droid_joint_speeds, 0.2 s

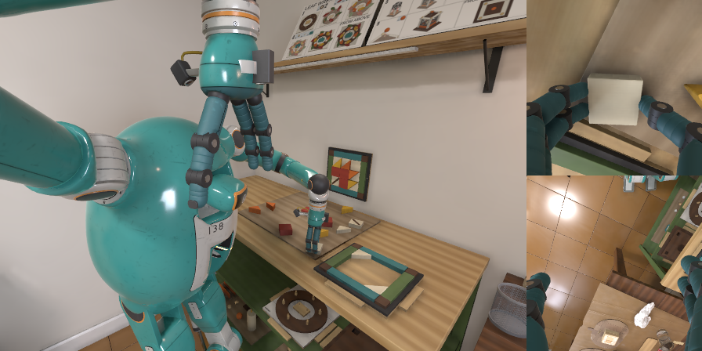R joints 121 84 -70 112 127 -109 -28, 327 -250 451, 0 0 -100, 0 100 0, 126, tips 0 -75 146, 12 74 147, -12 74 147. L joints 26 67 -31 123 -115 91 138, 329 310 29, 0 -1 -100, 2 100 -1, 47, tips 0 32 146, 12 -32 147, -12 -32 147. Torso joints 482. Base. Camera 472 -506 534, -38 88 -28, 92 39 0

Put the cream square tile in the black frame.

[0.00, 0.00, 0.00, 0.00, 0.00, 0.00, 0.00, 0.00, 0.000, 0.000, 0.000, 0.000, 0.000, 0.000, 0.000, 0.000, 0.000, 0.01, 0.02, 0.03, 0.03, 0.04, 0.03, 0.01, 0.74, 0.000, -0.006, -0.003, 0.000, 0.010, -0.003, 0.000, 0.005, -0.003, 0.000, 0.000, 0.000, 0.00]
